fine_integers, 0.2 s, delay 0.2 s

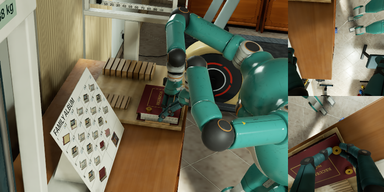R 401 -130 77, 0 0 -100, 66 75 0, 16, tips 0 -17 145, 12 16 146, -12 16 146. L 382 69 150, 1 -1 -100, -96 29 -1, 126, tips 0 100 127, 12 -101 130, -12 -100 130. Base. Camera 752 1389 1104, -13 -84 -53, -99 12 5
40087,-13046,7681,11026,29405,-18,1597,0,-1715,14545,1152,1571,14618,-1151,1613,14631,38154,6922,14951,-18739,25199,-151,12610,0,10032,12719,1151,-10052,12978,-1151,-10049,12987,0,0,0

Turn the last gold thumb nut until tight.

40116,-12883,7628,22725,21694,95,101,0,-721,14144,1151,1076,14384,-1152,912,14328,38148,6941,14950,-18732,25206,-159,12610,0,10030,12723,1152,-10096,12940,-1151,-10071,12970,1,1,0
